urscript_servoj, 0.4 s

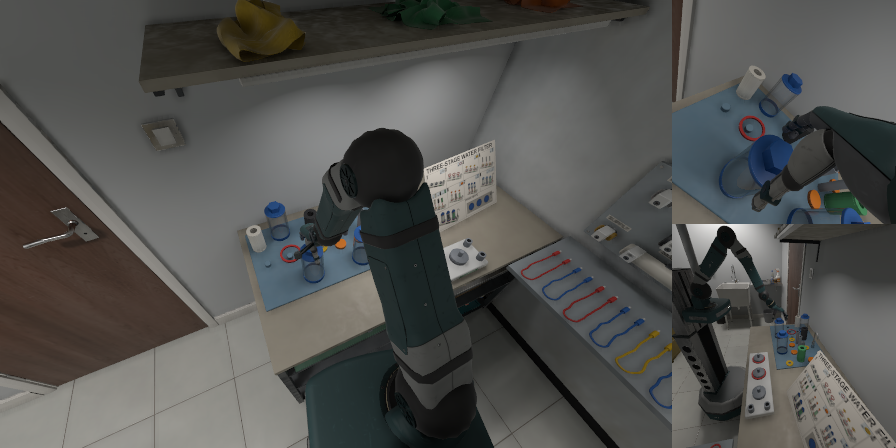R joints -16 32 124 -13 0, 538 153 176, 0 0 -100, 96 28 0, 96, tips 15 -9 124, 24 103 125, 6 103 125. Torso joints 704. Base. Head -10 49. Camera 17 159 893, 65 -11 -75, -17 -98 0
servoj([-0.2800, 0.5632, 2.1687, -0.2356, 0.0008])
rq_move(0)
set_thumb([0.015, -0.009, 0.124])
set_index([0.024, 0.103, 0.125])
set_middle([0.006, 0.103, 0.125])
set_torso([0.704])
set_base([0.000, 0.000, 0.0000])
set_head([-0.1747, 0.8545])

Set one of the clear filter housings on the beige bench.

servoj([-0.2795, 0.6180, 2.1590, -0.2812, 0.0004])
set_thumb([0.015, -0.010, 0.124])
set_index([0.023, 0.103, 0.125])
set_base([0.000, 0.000, 0.0002])
